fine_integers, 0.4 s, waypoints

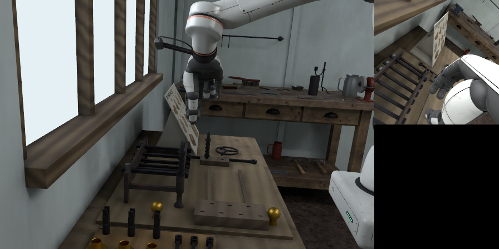R 606 -62 256, 0 0 -100, 11 -99 0, 33, tips 21 39 176, 34 94 178, 9 93 178, -14 57 94, -31 56 84. Base. Camera 476 891 481, 15 -96 -26, -98 -16 5
60552,-6245,25618,-31343,-1674,66,3326,2100,3912,17650,3399,9390,17778,932,9345,17779,-1397,5730,9410,-3077,5595,8441,0,0,0

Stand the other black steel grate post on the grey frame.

58806,-21960,20691,-31411,-1661,15,3320,2129,3963,17612,3397,9397,17777,935,9357,17780,-1403,5731,9411,-3052,5597,8456,-7,3,0
